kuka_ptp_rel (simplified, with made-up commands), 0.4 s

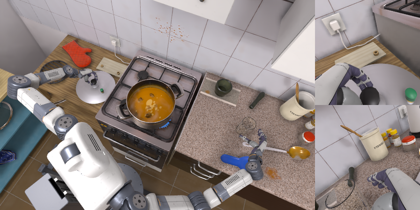R joints 47 35 -8 56 77 -47 24, 773 -394 273, 45 79 -42, 88 -48 5, 96, tips 15 -11 123, 21 104 125, 4 105 126, -13 105 121, -28 103 103. L joints 78 102 -115 88 142 -21 -33, 383 604 81, 10 -33 -94, -96 -28 0, 35, tips 15 -21 124, 24 -70 125, 6 -71 125, -10 -41 57, -22 -41 52. Torso joints 665. Base. Camera 116 -257 1326, 34 29 -89, 72 -69 5

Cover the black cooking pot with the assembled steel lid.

R: PTP_REL {A1 1.43, A2 6.03, A3 2.45, A4 2.24, A5 2.20, A6 -6.50, A7 1.91}
L: GRIP(19.9)
L: SET_ring({ring_x 0.3, ring_y -1.7, ring_z -0.4})
